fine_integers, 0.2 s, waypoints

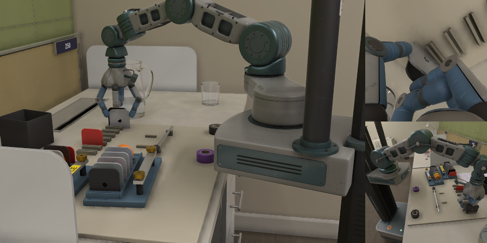R 674 -170 69, 0 0 -100, 90 43 0, 65, tips 0 -42 158, -17 0 123, 0 42 158, 22 0 94. Base. Camera -241 1024 480, 47 -84 -29, -87 -48 -1
67390,-17047,6917,16766,26552,45,6498,0,-4156,15779,-1738,0,12253,0,4242,15801,2249,0,9431,0,0,0

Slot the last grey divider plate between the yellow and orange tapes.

67395,-17045,7549,16765,26550,52,4998,0,-3376,15542,-2460,0,11043,0,2874,15404,2319,0,9840,-1,0,-1
